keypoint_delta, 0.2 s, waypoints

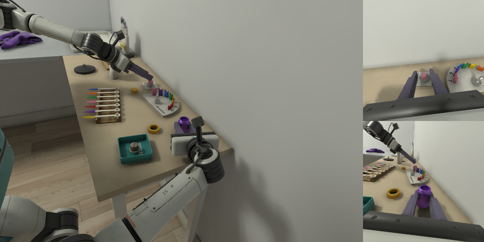R 44 416 553, -20 29 94, 98 0 21, 32. L -118 376 855, 69 58 44, 53 0 -85, 40. Base. Camera 437, 6 58 81, 100 -10 0

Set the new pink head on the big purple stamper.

R500500500531500507468500494 L509513506
